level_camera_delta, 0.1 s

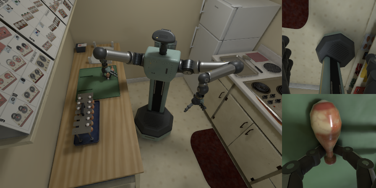R -350 1082 1235, 4 100 0, 98 -4 21, 9, tips 0 -14 145, 23 101 130, 0 13 146, -23 101 131. L 450 975 733, 1 100 0, -97 1 -25, 126, tips 0 76 145, 23 -74 147, 0 -74 147, -23 -74 147. Base. Camera 1106, 1 74 68, 100 -1 0

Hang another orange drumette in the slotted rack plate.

R500497501500500500491t500504498i500494505m500495498r500494505 L500500500500500500500
